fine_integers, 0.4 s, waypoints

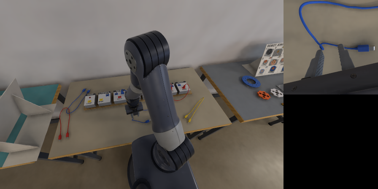R 338 131 69, -8 -1 -100, 12 -99 0, 32. Base. Head -10 54. Camera 12 141 770, 58 -10 -81, -18 -98 0
33835,13082,6858,31256,1839,-1312,3202,0,0,0,-1761,9430

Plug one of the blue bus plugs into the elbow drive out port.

34661,12068,8583,30156,5431,-4089,3202,-18,-14,-2,-1743,9434
